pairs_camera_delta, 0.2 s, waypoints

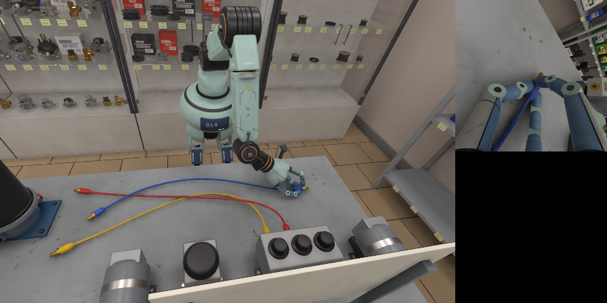R 250 123 792, 77 51 38, 22 35 -91, 14, tips 0 -5 144, 15 9 147, -14 19 148. Base. Camera 1480, 7 -73 -68

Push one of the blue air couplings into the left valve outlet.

position x=+0 y=-1 z=-1 rotation rx=-0.2 ry=+0.6 rz=+0.4 grip=-14 thumb thumb_x=+0 thumb_y=+13 thumb_z=-8 index index_x=+0 index_y=+0 index_z=+0 middle middle_x=+15 middle_y=-23 middle_z=-11 | base forward=+0 left=+0 turn_left=+0.0
